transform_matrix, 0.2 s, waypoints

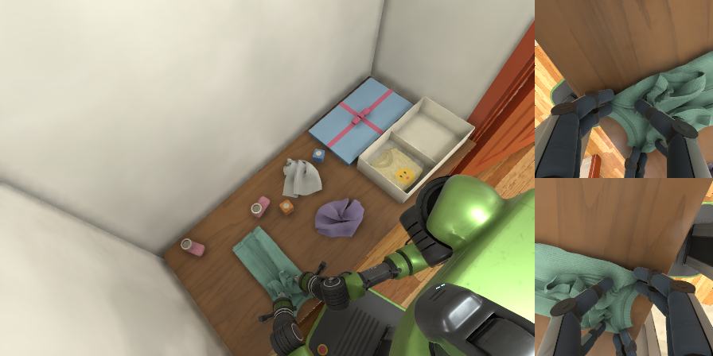R 299 -31 25, 11 1 -99, -99 -6 -11, 28, tips 0 -23 145, 12 22 147, -12 22 147. L 327 76 25, 7 -7 -99, 71 -70 10, 28, tips 0 23 145, 12 -22 146, -12 -23 147. Base. Camera 185 80 1257, 35 -29 -89, -83 -54 -15
right matrix: 0.058 -0.993 0.105 0.299 -0.998 -0.058 0.006 -0.031 0.000 -0.105 -0.994 0.025; gripper: 0.028; thumb: 0.000 -0.023 0.145; index: 0.012 0.022 0.147; middle: -0.012 0.022 0.147
left matrix: 0.706 0.705 0.072 0.327 0.709 -0.702 -0.073 0.076 -0.001 0.102 -0.995 0.025; gripper: 0.028; thumb: 0.000 0.023 0.145; index: 0.012 -0.022 0.146; middle: -0.012 -0.023 0.147
base: 0.000 0.000 0.000

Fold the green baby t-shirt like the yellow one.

right matrix: 0.058 -0.993 0.105 0.300 -0.998 -0.058 0.006 -0.031 0.000 -0.105 -0.994 0.022; gripper: 0.027; thumb: 0.000 -0.023 0.146; index: 0.012 0.021 0.147
left matrix: 0.705 0.705 0.072 0.327 0.709 -0.702 -0.073 0.076 -0.001 0.102 -0.995 0.024
